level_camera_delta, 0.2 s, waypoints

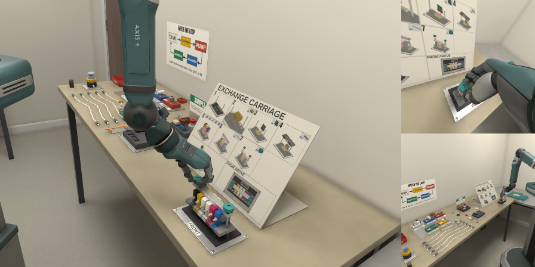R 20 442 670, 11 94 32, 95 0 -33, 12, tips 11 33 123, 23 65 125, 5 57 122. Base. Camera 541, 3 42 91, 100 -7 0

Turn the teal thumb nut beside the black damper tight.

R501500504498496500488t503511497i501491498m500497499 B500500500
